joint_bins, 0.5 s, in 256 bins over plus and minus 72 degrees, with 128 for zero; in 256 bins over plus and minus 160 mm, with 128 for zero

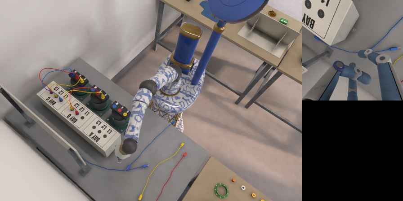R joints 17 55 39 51 -45 88 -66, 656 -73 189, -4 -26 -96, 16 95 -27, 33, tips 0 28 102, 20 11 147, -20 11 147. Torso joints 512. Base. Camera 963 143 1488, -47 -13 -87, -42 91 8

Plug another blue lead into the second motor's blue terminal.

125 124 131 146 111 115 115 58 128 128 128 128 128 128 128 128 128 128 128 128 128
